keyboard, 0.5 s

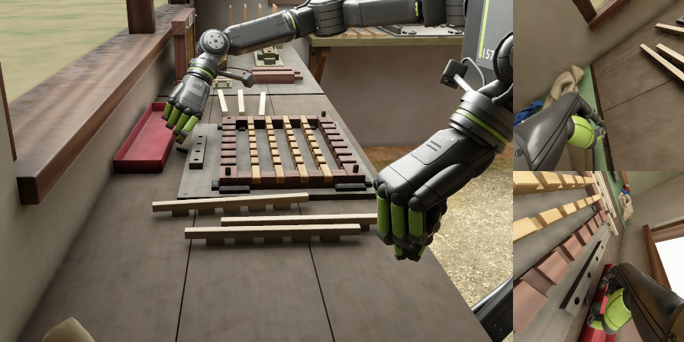R -170 364 1127, -45 89 -1, 2 0 -100, 16, tips 17 25 107, 17 69 108, 6 43 75, -10 40 66, -21 39 60. L 158 293 522, 1 100 1, 98 -1 21, 0, tips 14 -38 123, 19 -49 125, 6 -44 68, -10 -41 60, -21 -40 55. Base. Camera 378, 0 36 93, 100 1 0

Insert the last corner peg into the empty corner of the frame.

R> f25
